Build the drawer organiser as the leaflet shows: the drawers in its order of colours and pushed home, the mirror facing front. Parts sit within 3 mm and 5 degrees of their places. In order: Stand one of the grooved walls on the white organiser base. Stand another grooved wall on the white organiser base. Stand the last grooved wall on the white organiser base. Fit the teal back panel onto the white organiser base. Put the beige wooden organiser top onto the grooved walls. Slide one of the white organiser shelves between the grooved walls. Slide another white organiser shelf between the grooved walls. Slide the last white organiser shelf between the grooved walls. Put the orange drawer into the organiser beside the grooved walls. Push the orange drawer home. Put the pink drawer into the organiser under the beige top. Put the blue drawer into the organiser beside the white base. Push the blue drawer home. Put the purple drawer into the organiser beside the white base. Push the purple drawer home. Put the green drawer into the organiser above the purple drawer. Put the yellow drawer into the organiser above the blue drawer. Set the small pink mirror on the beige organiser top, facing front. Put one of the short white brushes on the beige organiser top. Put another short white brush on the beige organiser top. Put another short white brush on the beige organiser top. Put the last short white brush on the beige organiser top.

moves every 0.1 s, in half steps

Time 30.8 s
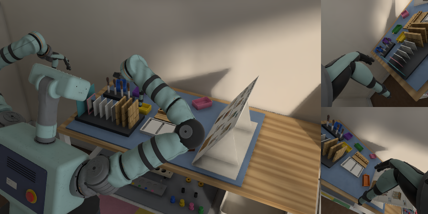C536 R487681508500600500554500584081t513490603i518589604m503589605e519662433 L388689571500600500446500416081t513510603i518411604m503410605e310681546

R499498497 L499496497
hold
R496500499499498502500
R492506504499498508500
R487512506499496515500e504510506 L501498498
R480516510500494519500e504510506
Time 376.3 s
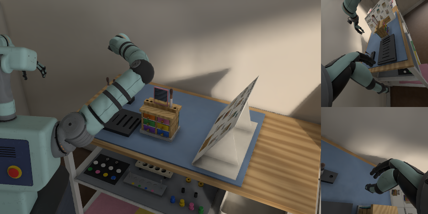C536 R470700597500600504576497565026t512520605i520559606m505559605e479652509 L353701582509600501402509483069t512501605i518420605m503420605e270685541

R423550585498508499500
R427558580497508501500
R438568569498508499500
R449574556500506500500
R466562537500504500500
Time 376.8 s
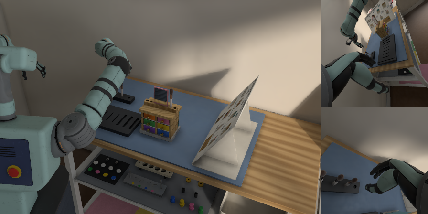C536 R451718619500600500581500559026t512520605i520559606m505559605e456663533 L353701582509600501402509483069t512501605i518420605m503420605e270685541

R483542517500504500500
R496520505
hold
R501498496
hold
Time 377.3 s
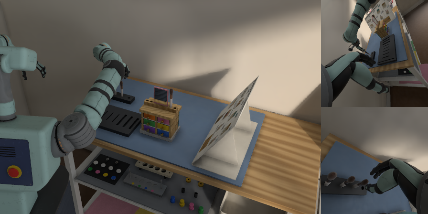C536 R449724621500600500582500558026t512520605i520559606m505559605e452668536 L353701582509600501402509483069t512501605i518420605m503420605e270685541

hold
hold
R501496496
R504496495
hold
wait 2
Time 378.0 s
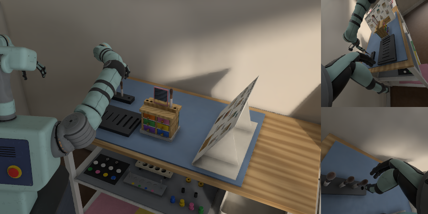C536 R449724621500600500582500558026t512520605i520559606m505559605e452667536 L353701582509600501402509483069t512501605i518420605m503420605e270685541

R499516496
R499534496e491518507
R501540496
R501540498
R501540496
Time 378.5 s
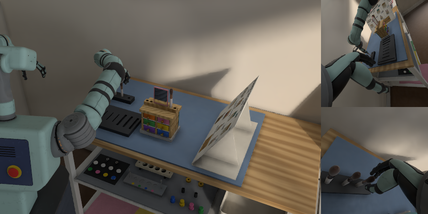C536 R449733621500600500582500558026t512520605i520559606m505559605e452671537 L353701582509600501402509483069t512501605i518420605m503420605e270685541

R499536496
R501528496
R501516498
R499506496
R499500496
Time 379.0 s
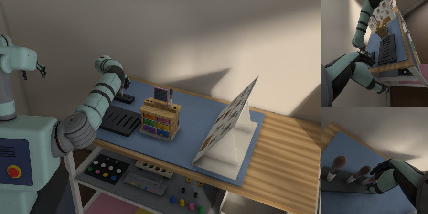C536 R449741621500600500582500558026t512520605i520559606m505559605e452675538 L353701582509600501402509483069t512501605i518420605m503420605e270685541

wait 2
Rt501504500i500496500m500497500
Rt501506500i500494500m500495500
Rt500506500i500494500
Rt500506500i500494500m500495500
Rt500505500i500494500m500495500
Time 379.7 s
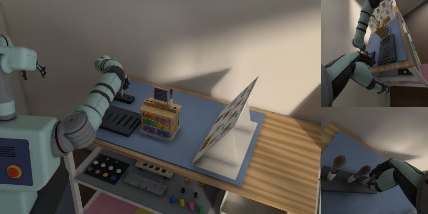C536 R449741621500600500582500558014t513526605i520552606m505554605e452675538 L353701582509600501402509483069t512501605i518420605m503420605e270685541

Rt500505500i500494500m500495500
Rt500505500i500493500m500495500
Rt500500499i499498499m500495500
Rt500500499i499499499m500495500
Rm500495500
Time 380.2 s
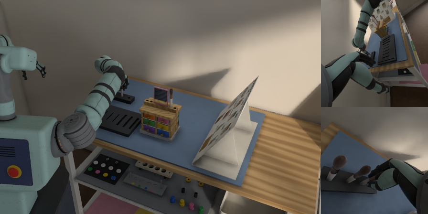C536 R449741621500600500582500558007t512528605i520548606m505546605e452675538 L353701582509600501402509483069t512501605i518420605m503420605e270685541

Rt501504499i500496499m500499499
Rt501510497i499493498m500498498
Rt501514496i499492498m500497498
Rm500497498
R501488496i498492497
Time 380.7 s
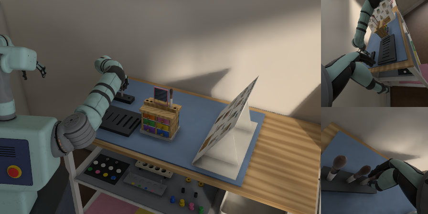C536 R449741621500600500582500558003t512531604i521548606m505544605e452675538 L353701582509600501402509483069t512501605i518420605m503420605e270685541

R501478496t502510497m500497498
R499470496
R499466496i497491497
R499466497
R501464498
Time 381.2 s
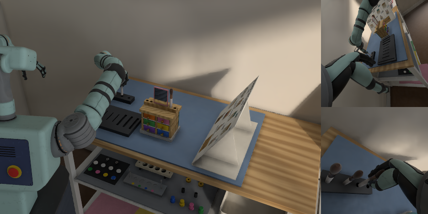C536 R449734621500600500582500558002t512531604i521548606m505544604e452671537 L353701582509600501402509483069t512501605i518420605m503420605e270685541

R501448496
R499434496
R499444496
R501460496t503510497m500499500
R501480498e486496504
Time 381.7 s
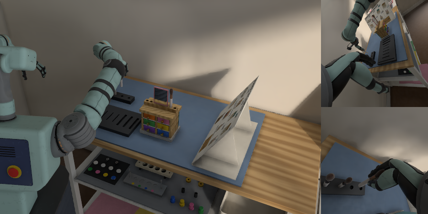C536 R449720621500600500582500558002t512531604i521548606m505544604e453666535 L353701582509600501402509483069t512501605i518420605m503420605e270685541

R501492498
hold
hold
hold
Ri497489496 B499493494
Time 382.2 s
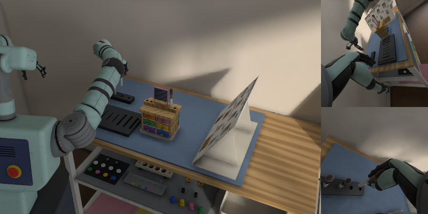C536 R450720621500600500582500557002t512531604i521548606m505544604e452665535 L353701582509600501402509483069t512501605i518420605m503420605e270685541

B497481482
B494468471
B491457461
B490448453
R503496492 B489443447
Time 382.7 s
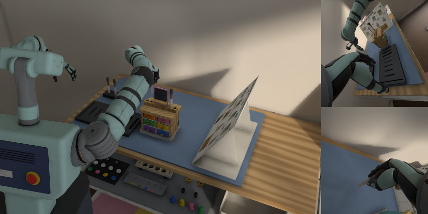C536 R496720601500600500589500545002t512531604i520548606m505544604e481665518 L395701576509600500400509497069t512501605i518420605m503420605e302685547

B488441446
B488443448
B489448452
B491456459
B493467469
